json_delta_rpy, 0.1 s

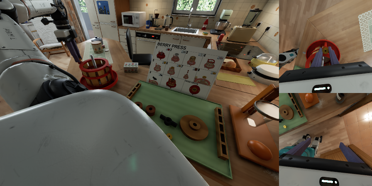R 330 -281 347, 0 0 -100, 0 -100 0, 128. L 98 783 199, 0 0 -100, 46 89 0, 27. Base. Head 58 44. Camera 114 69 471, 38 61 -69, 85 -53 0

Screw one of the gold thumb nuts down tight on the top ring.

{"left": {"position": {"x": 0.4, "y": 0.6, "z": -0.2}, "rotation": {"roll": 0.0, "pitch": 0.0, "yaw": -11.5}, "grip": 0.12}}
